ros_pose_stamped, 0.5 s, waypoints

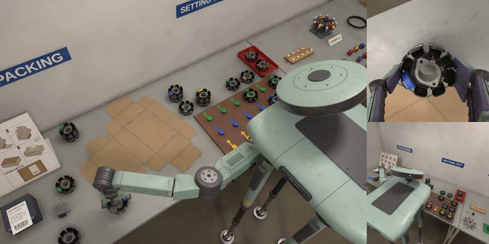R 381 647 57, 0 0 -100, 34 94 0, 81. Base. Camera -113 639 1225, 48 -32 -82, -55 -83 0
pose: {position: {x: 0.3806, y: 0.6467, z: 0.0567}, orientation: {x: -0.173, y: -0.985, z: 0.000, w: 0.000}}
gripper: {position: 0.0809}
base: {forward: 0.0000, left: 0.0000, turn_left: 0.000}

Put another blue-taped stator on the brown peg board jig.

pose: {position: {x: 0.4131, y: 0.5376, z: 0.0834}, orientation: {x: -0.492, y: -0.871, z: 0.000, w: 0.001}}
gripper: {position: 0.0720}
